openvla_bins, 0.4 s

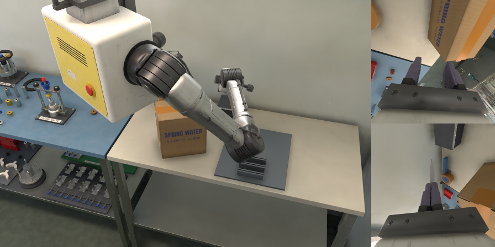R 164 -177 1528, -6 -1 100, -13 99 0, 0. L -116 -197 1588, 7 93 36, 13 35 -93, 50. Base. Camera 2039, -3 -75 -66

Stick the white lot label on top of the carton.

64 145 100 127 103 107 0 128 128 128 128 128 128 135 128 128 128
